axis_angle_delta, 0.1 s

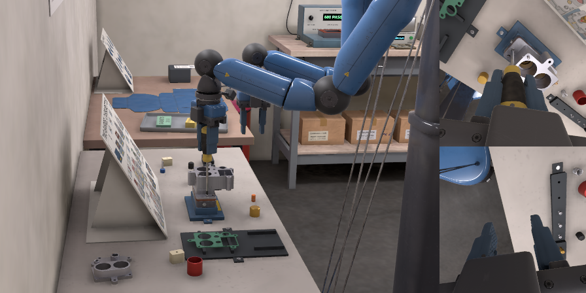R 359 -215 177, 0 0 -100, 100 0 0, 46. L 527 28 199, 0 0 -100, 49 -87 0, 28. Base. Camera 749 1764 746, -14 -94 -30, -99 14 2

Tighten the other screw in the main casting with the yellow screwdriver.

right position: 0.0 0.0 0.0; rotation: -0.48 0.88 0.02 0.1
left position: 0.0 -0.1 -0.1; rotation: 0.00 0.00 -1.00 28.5; gripper: 0.0
base: 0.0 0.0 0.0
